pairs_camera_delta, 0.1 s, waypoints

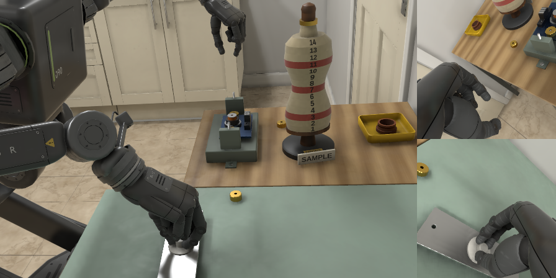R -46 157 725, 10 87 48, 99 -2 -16, 8, tips 15 35 124, 24 56 126, 6 58 126, -10 42 56, -22 41 51. L 55 -235 1204, 10 87 49, -80 -22 56, 17, tips 15 -24 125, 15 -69 125, 6 -43 74, -10 -40 66, -21 -39 60. Base. Camera 518, -10 -87 -48

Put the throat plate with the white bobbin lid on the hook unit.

R: position x=+15 y=-70 z=+38 rotation rx=-0.5 ry=+0.0 rz=-0.3 grip=-8 thumb thumb_x=+1 thumb_y=+12 thumb_z=-4 index index_x=-1 index_y=-6 index_z=-2 middle middle_x=+0 middle_y=-6 middle_z=-3 ring ring_x=+0 ring_y=+1 ring_z=-1 little little_x=+1 little_y=-1 little_z=+0 | L: position x=+0 y=+0 z=+1 rotation rx=-0.1 ry=+0.0 rz=+0.0 grip=-1 thumb thumb_x=+1 thumb_y=+0 thumb_z=+0 index index_x=+0 index_y=+0 index_z=+0 middle middle_x=+1 middle_y=+1 middle_z=-1 ring ring_x=+0 ring_y=+1 ring_z=-1 little little_x=+0 little_y=+0 little_z=-1 | base forward=+0 left=+0 turn_left=+0.0
